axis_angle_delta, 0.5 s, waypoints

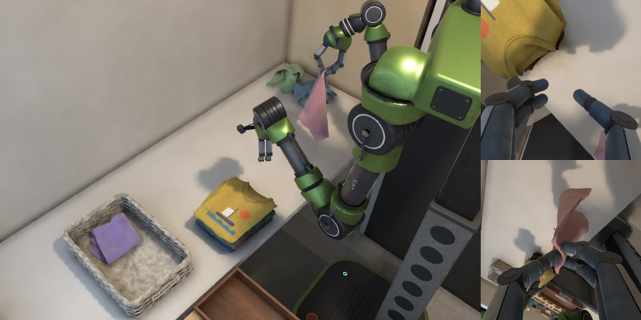R 452 -204 1167, 12 24 -96, -80 -56 -24, 0, tips 0 -7 142, 12 8 144, -12 8 144. L 463 116 1012, 0 -1 -100, 72 -69 1, 34, tips 0 26 145, 12 -25 147, -12 -25 146. Base. Camera -140 978 2050, 44 -54 -72, -77 -64 1

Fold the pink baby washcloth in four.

right position: -0.9 2.6 -2.4; rotation: -0.37 0.03 0.93 10.8; thumb: 0.0 2.3 -1.4; index: 0.0 -1.9 -0.9; middle: 0.0 -1.8 -0.9
left position: 0.0 0.0 0.0; gripper: 3.4; thumb: 0.0 0.0 0.0; index: 0.0 0.0 0.0; middle: 0.0 0.0 0.0
base: 0.0 0.0 0.0
